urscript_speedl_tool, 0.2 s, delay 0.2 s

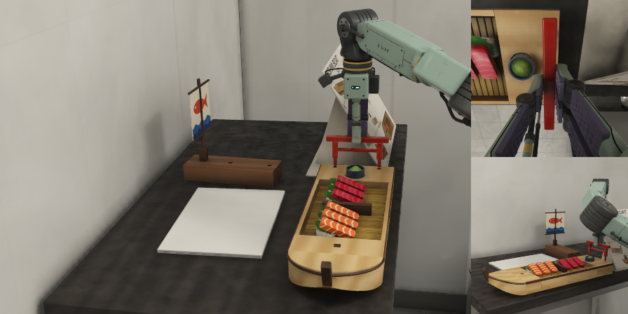R 250 516 1534, 0 100 0, 24 0 97, 13. Base. Camera 652, -2 34 94, 100 5 0

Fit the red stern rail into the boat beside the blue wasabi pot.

speedl(in_tool([0.001, -0.001, 0.022, 0.00, 0.00, 0.00]), a=5)
rq_move(255)
set_base([0.000, 0.000, 0.00])
